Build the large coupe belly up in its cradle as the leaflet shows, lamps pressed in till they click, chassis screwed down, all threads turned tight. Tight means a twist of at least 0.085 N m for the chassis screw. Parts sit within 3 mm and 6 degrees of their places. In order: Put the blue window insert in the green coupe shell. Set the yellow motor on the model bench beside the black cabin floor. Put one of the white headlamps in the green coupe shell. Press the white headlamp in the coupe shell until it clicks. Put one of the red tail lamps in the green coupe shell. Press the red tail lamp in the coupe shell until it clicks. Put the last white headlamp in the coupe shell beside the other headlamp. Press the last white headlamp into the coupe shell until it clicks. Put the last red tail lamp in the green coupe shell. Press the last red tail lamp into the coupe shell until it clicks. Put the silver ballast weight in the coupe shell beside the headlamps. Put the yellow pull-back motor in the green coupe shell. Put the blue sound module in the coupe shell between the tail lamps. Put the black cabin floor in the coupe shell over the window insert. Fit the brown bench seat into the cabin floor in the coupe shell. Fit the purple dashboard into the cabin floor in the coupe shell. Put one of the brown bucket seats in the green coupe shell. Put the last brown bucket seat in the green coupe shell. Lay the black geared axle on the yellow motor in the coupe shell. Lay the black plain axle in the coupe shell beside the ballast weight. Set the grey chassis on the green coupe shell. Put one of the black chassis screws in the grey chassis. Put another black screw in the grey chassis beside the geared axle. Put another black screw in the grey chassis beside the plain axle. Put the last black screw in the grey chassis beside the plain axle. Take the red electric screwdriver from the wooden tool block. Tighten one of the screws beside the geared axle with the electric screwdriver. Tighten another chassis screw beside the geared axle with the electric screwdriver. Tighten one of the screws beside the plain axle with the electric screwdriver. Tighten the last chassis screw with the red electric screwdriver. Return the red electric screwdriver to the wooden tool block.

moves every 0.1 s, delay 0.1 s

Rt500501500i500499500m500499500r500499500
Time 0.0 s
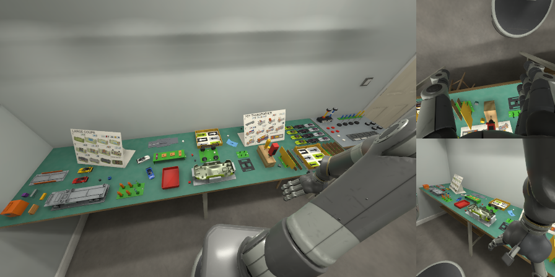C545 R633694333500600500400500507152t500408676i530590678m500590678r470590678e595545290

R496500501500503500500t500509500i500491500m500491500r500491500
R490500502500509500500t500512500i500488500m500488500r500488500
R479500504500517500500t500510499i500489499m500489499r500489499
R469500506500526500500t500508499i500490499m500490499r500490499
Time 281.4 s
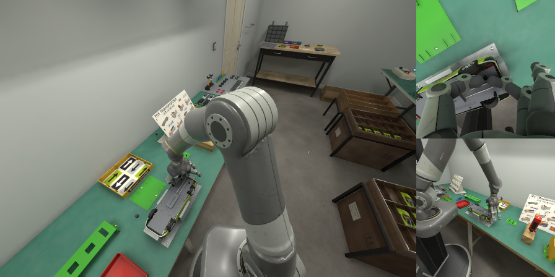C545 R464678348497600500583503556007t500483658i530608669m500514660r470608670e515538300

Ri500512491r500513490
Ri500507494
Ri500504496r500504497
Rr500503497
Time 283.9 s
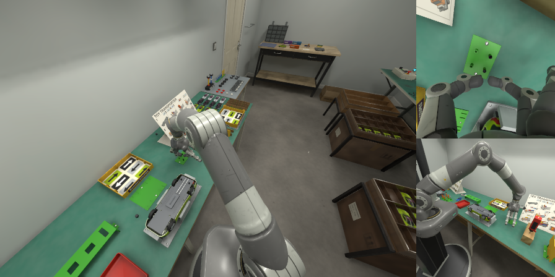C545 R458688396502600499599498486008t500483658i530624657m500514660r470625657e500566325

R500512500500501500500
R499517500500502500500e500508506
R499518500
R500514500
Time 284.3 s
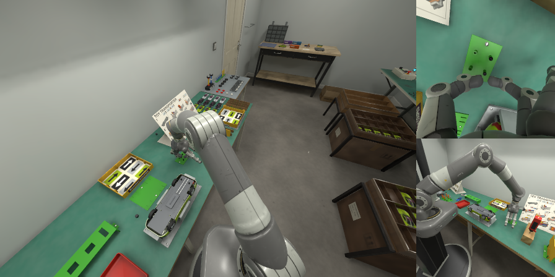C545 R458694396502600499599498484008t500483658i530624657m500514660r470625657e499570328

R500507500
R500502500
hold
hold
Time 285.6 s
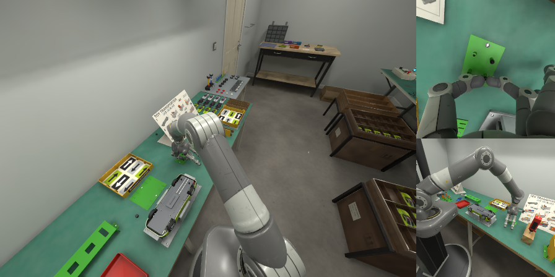C545 R458697396502600500599498484002t500486658i530619662m500511660r470618663e499570328

R500497500i500492506m500494497r500492506
R500491500i500492505m500493497r500492505
R500481500t500505497i500492505r500492505
R500471500i500492505r500492505
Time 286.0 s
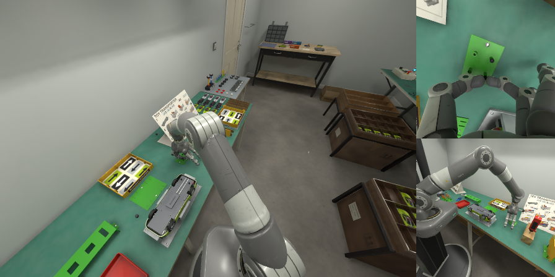C545 R458693396502600500599498484001t500486658i530609668m500511660r470608669e499568327

R500463496i500492505r500492505
R500459489i500492504m500493496r500492504
R500462477500499500500i500492504r500494503
R499470464500497500500i500493503r500495502
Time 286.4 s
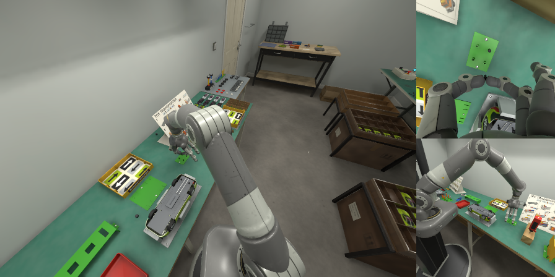C545 R458676391501600500599499485001t500486658i530599674m500511660r470598675e502557319

R498480452499496500500
R498490444499496499500
R498497440499496499500
R498500439499496500500
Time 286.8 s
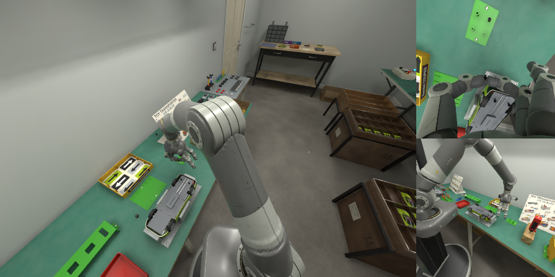C545 R457671368501600500600499491001t500486658i530595676m500511660r470596676e506544304

R499500439499496500500
R499500439499496499500
R499500439500496499500
R499500439500495500500
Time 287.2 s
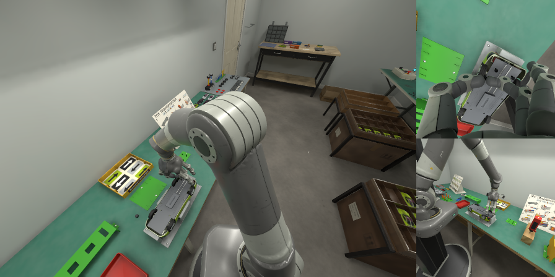C545 R457671340501600501600499497001t500486658i530595676m500511660r470596676e509535290

R499500439499495500500
R498500439499496499500
R498503443499496499500
R498507450499496500500
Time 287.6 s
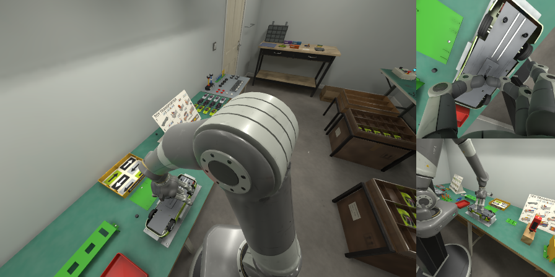C545 R456671314501600501600499504001t500486658i530595676m500511660r470596676e513531278

R500510463
R500510478499499500500
R499507490499499500500
R500503496
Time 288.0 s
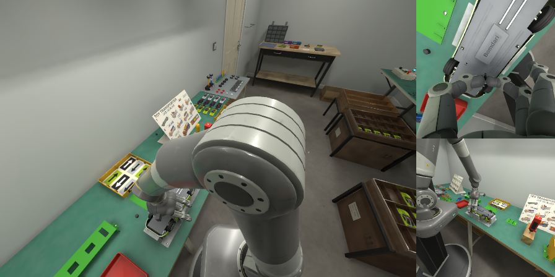C545 R456675302501600500600499506001t500486658i530595676m500511660r470596676e512530275

hold
hold
hold
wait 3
R501502501500500503500
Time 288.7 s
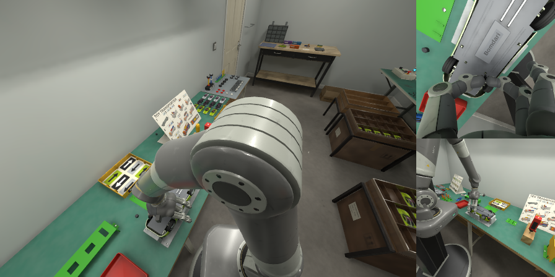C545 R456675302501600500600499507001t500486658i530595676m500511660r470596676e512530275

R501505501499500506500
R501505500499500505500
R501505500500500503500
R500504500
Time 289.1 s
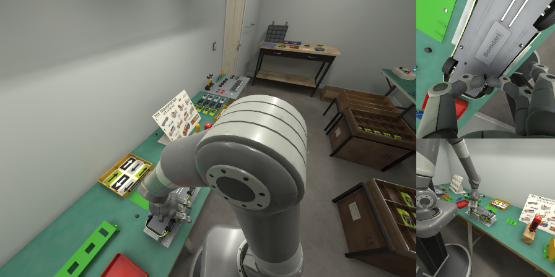C545 R456677302495600499600505506001t500486658i530595676m500511660r470596676e513530276

R500503500
hold
R500501500
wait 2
Rt500502499m500496498
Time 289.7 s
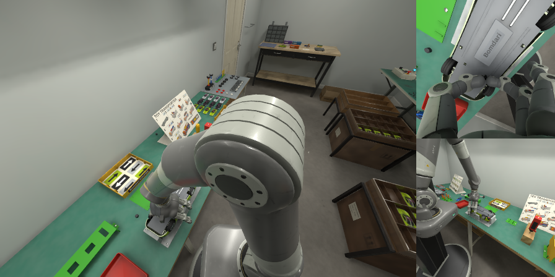C545 R456678302494600499600506507001t500486658i530595676m500511660r470596676e513530277

Rt500501500m500499500
Rt500498500m500502500
Rt500497500m500503500
Rm500503500
Rt500498500i500508496r500508496
Ri500519490m500501500r500516491
Rt500499500i500518490m500501500r500517490
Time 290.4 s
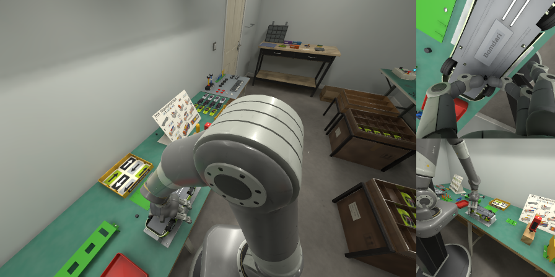C545 R456679302494600499600506507007t500484658i530599674m500514660r470600674e513530277

Ri500518488r500516489
Ri500512491r500512491
Ri500509493r500509493
Ri500505496r500506495
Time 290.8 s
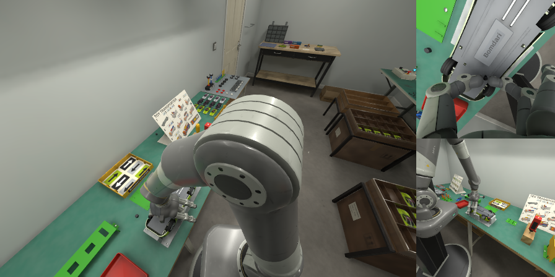C545 R456679302494600499600506507008t500483658i530621660m500515660r470619661e513530277

Rr500504497
hold
R500497500
R500492501
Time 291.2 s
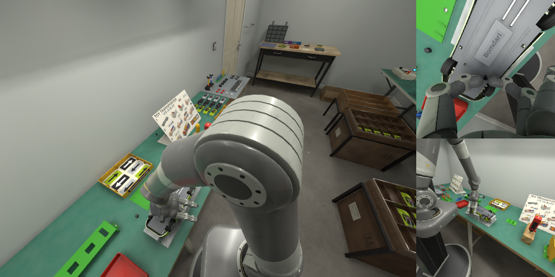C545 R456678302494600499600506507008t500483658i530625657m500515660r470624657e513530276

R501487506500501500500
R502484517500503500500
R502486531500505499500
R502492545500507499500
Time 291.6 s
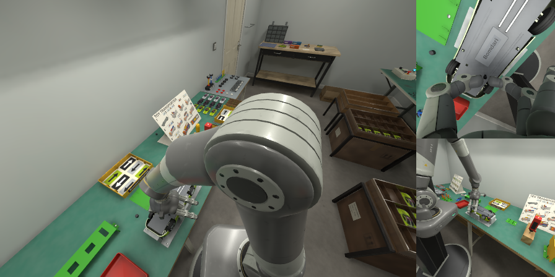C545 R456673306494600499600506504008t500483658i530625657m500515660r470624657e516529276

R503498555500510499500e493508525
R504501560500511499500
R505501561500510499500
R504501560500510499500
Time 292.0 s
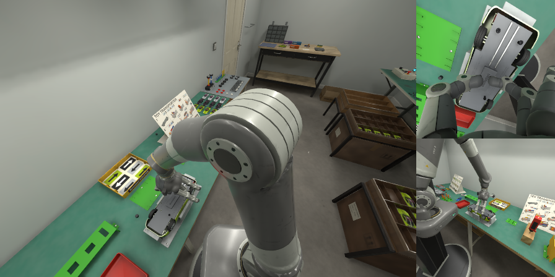C545 R457672329496600500599504491008t500483658i530625657m500515660r470624657e514532285

R504501561500511498500
R504502561501511498500
R504502561501510499500
R505501560501510499500
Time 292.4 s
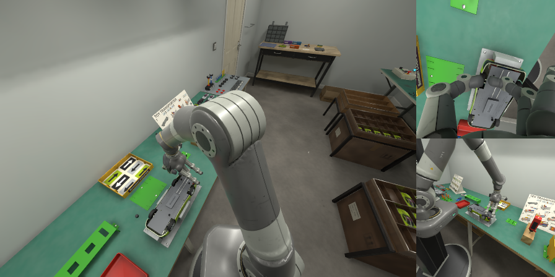C545 R460672359499600499596501473008t500483658i530625657m500515660r470624657e507542301

R505501560501511499500
R504502560500511499500
R504506559500510500500
R504513555501509500500
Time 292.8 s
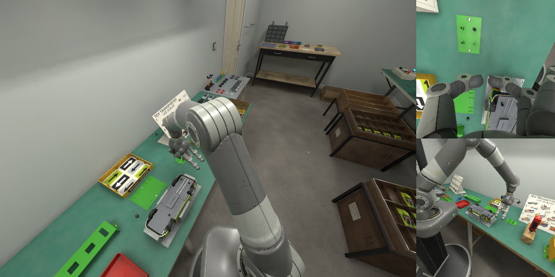C545 R461673383501600499591499459008t500483658i530625657m500515660r470624657e504551312

R503522545501508499500
R501530532501505500500
R501530519501503500500
R501522508
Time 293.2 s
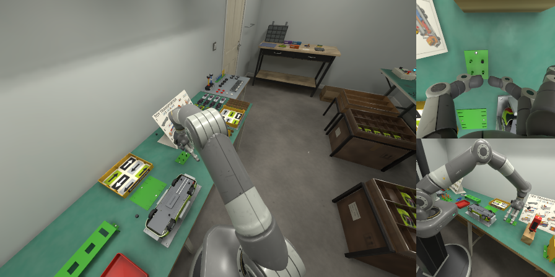C545 R463684404502600498586497448008t500483658i530625657m500515660r470624657e499569327

R500513501
R500505500501500501500
hold
R500500499
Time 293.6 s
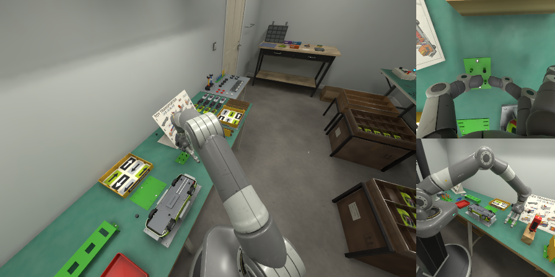C545 R463689405501600499585498447008t500483658i530625657m500515660r470624657e499571328

hold
hold
hold
R500505500
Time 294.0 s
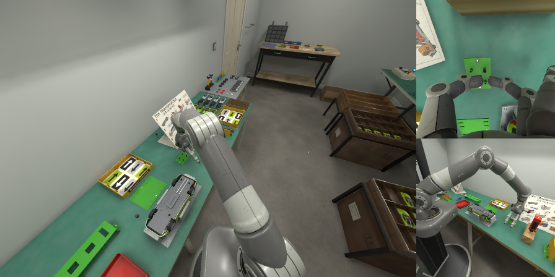C545 R463689405501600499585498447008t500483658i530625657m500515660r470624657e499571328

R499511500e501506505
R499517500
R499518500
R499514500
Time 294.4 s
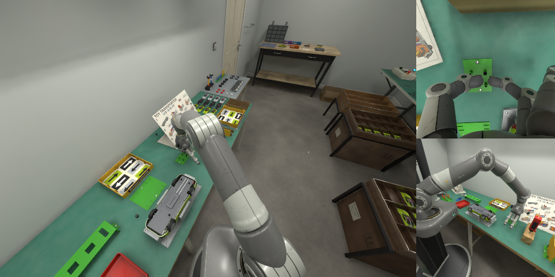C545 R462694405501600499585498447008t500483658i530625657m500515660r470624657e498574330

R500507500
R501502500
hold
hold
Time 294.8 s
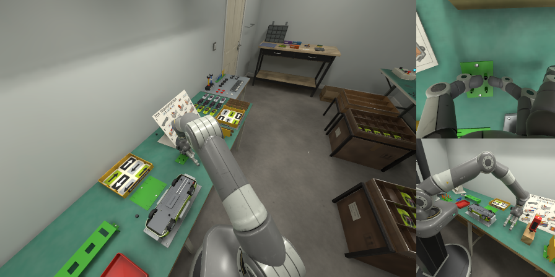C545 R462697405501600499585498448008t500483658i530625657m500515660r470624657e498575331

Rt500504500m500496500
Rt500505500m500495500
hold
Rt500504500m500495500
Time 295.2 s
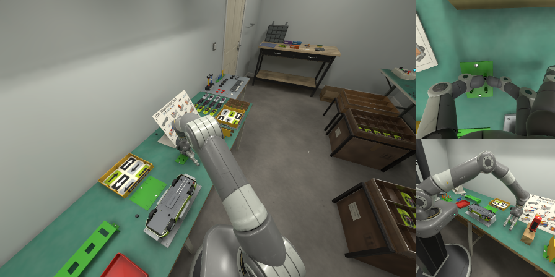C545 R462697405501600499585498447002t500486658i530625657m500512660r470624657e498575331

Rt500500499m500497499
Rt500502498i500497503m500495497r500495504
Ri500494505r500493506
Rt500504498i500494505m500494497r500492506
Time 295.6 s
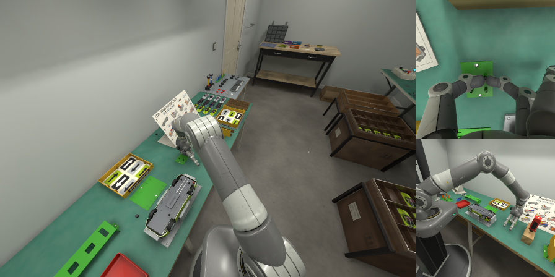C545 R462697405501600499585498447002t500486658i530622660m500511660r470620660e498575331

Ri500494505r500492506
Rt500505498i500492506m500493497r500492506
Rt500505497i500492506m500492496r500492505
R500499500i500492505r500492505
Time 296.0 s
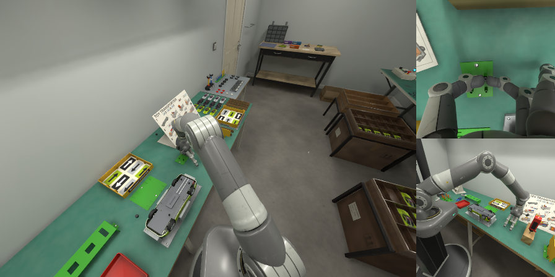C545 R462697405501600499585498447001t500486658i530614666m500511660r470612667e498575331

R500494500i500493505r500492505
R500487500t500506497i500493504r500492505
R500475499i500494504r500492504
R500465498500499500500i500497502r500493503
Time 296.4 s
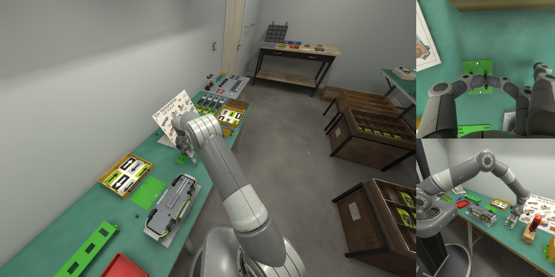C545 R462691405501600499585498447001t500486659i530604672m500511660r470601674e499572329

R499459492500494500500i500497502r500494502
R497459483500487500500i500499500r500497502
R494466470500477499500
R492476460499467499500i500499500
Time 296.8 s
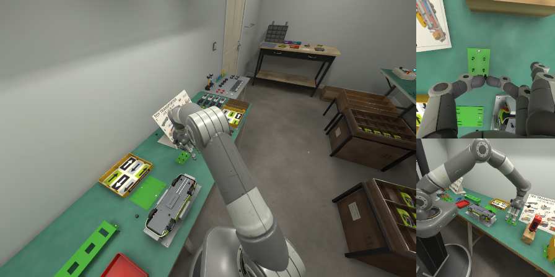C545 R461674398501600500594499466001t500486659i530602673m500511660r470596676e502559321

R489487452499461499500i500497501r500499500
R490496448499459500500i500496502
R490499446499457500500i500496502e513478480
R490499446499457499500i500496502e513481481
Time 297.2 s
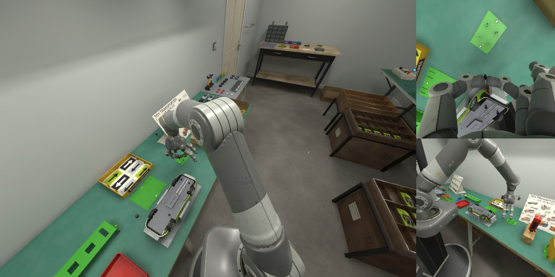C545 R456671375501600501596498529001t500486659i530598675m500511660r470594676e507547310

R489500446499458499500
R488500446499457500500
R489500447499457500500
R491500447499458500500
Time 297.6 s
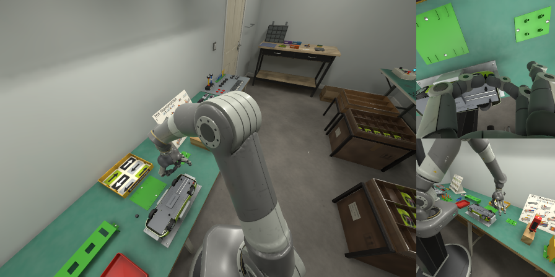C545 R452671351501600502557498582001t500486659i530596676m500511660r470595676e511540302

R490500446499458500500
R490500447499458500500
R490500447499457500500
R490501448499458500500
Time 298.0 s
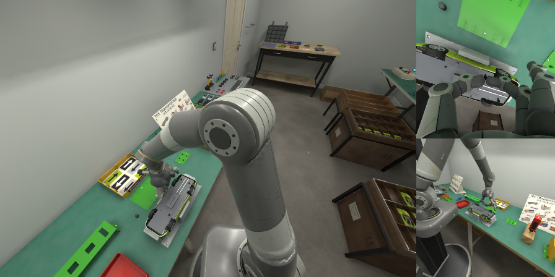C545 R447671327500600502494498600001t500486659i530596676m500511660r470595676e514536294

R491505452500462500500
R492509459499468500500
R495510473499479500500
R497509486499489500500
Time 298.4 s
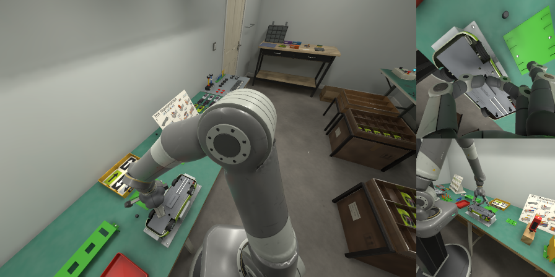C545 R444674310499600502448498585001t500486659i530596676m500511660r470595676e512535292

R499505494
R500502499500499500500
R500500500500500500500
hold
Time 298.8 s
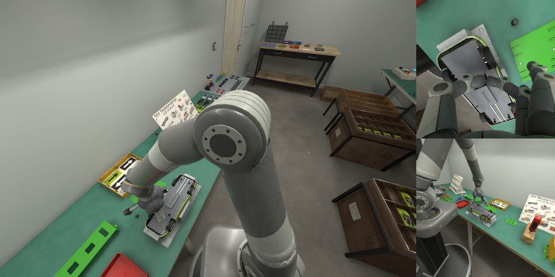C545 R443676308499600502444498583001t500486659i530596676m500511660r470595676e511536292

hold
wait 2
R501502501498500500500
R502503501496500500500
R502504501496500500500
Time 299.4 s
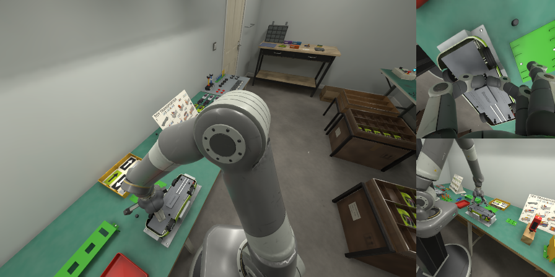C545 R444676308499600500444500583001t500486659i530596676m500511660r470595676e512536294

R501505500
R501504500499500500500
R501503500
hold
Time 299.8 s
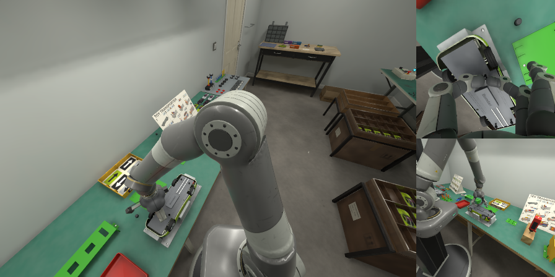C545 R444678308499600496444503583001t500486659i530596676m500511660r470595676e511537296

R500500500
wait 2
Rt500503498m500496498
Rt500501500m500499500
Rt500498500m500502500
Rt500497500m500503500
Rt500496500m500504500
Ri500514492r500514493
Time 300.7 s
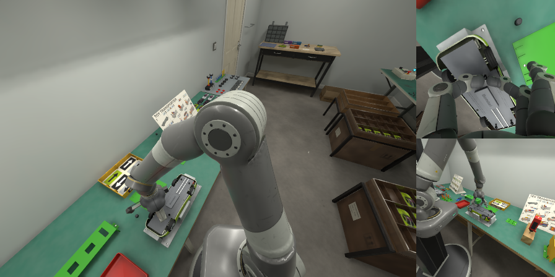C545 R444678308499600496444503583005t500485659i530596676m500513660r470595676e511537296

Ri500520488r500517491
Rt500500499i500522486r500517490
Ri500515489r500516489
Ri500509493r500513490
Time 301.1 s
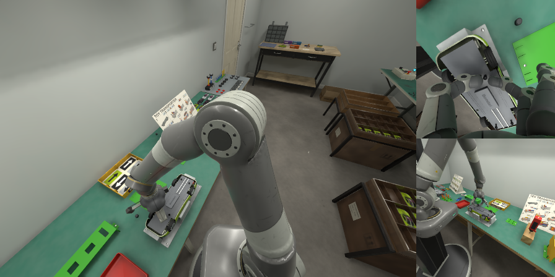C545 R444678308499600496444503583009t500483658i530617663m500515660r470613666e511537296

Ri500505495r500509493
Ri500503497
Ri500501499r500504496
Ri500505496r500503497
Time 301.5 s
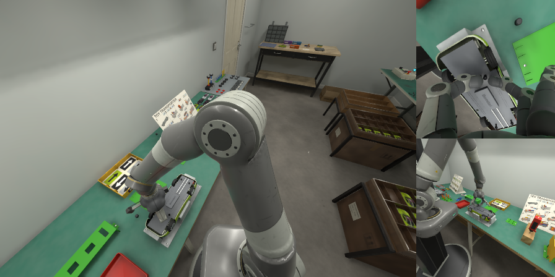C545 R444678308499600496444503583008t500483658i530621661m500515660r470622659e511537296

R500498500r500503497
R500493500i500502498r500504496
R499486501
R494477504
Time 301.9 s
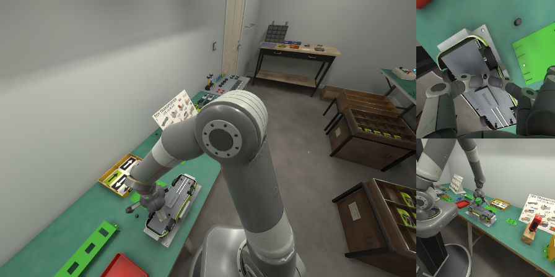C545 R444676308499600496444503583008t500483658i530625657m500515660r470622660e513536294

R487472508r500503497
R478473514
R474478517
R479486515
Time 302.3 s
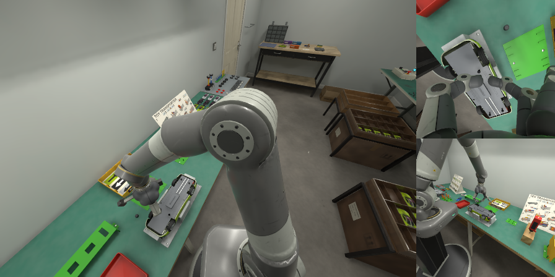C545 R436664313499600496444502583008t500483658i530624657m500515660r470621660e513536294

R486492510
hold
hold
R500500500
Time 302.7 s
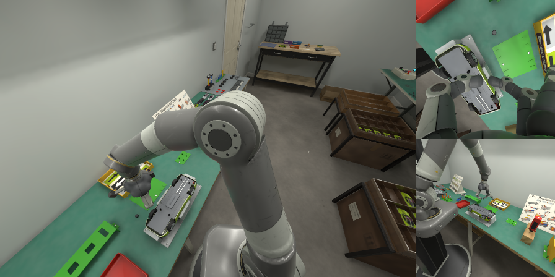C545 R432661316499600496444503583008t500483658i530624657m500515660r470621660e511537296

hold
Rt500499501m500501501r500504496
Rt500488511i500494505m500512510r500498501
Rt500464521i500483513m500538520r500491507
Rt500441519i500473518m500560517r500482512
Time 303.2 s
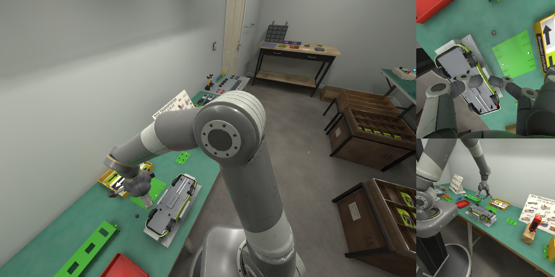C545 R431661316499600496444503583022t500477665i530621660m500522668r470617663e511537296

Rt500442508i500474515m500555507r500477512
Rt500457498i500482509
Rt500477495m500517496
Rm500509497r500498500
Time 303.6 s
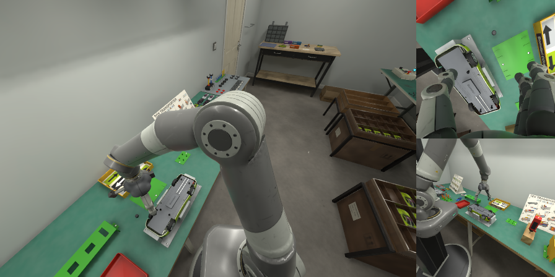C545 R431661316499600496444503583146t500414678i530593677m500583680r470592678e511537296

Rt500495498
R500498500t500497499
R500492500m500501500
R500483500
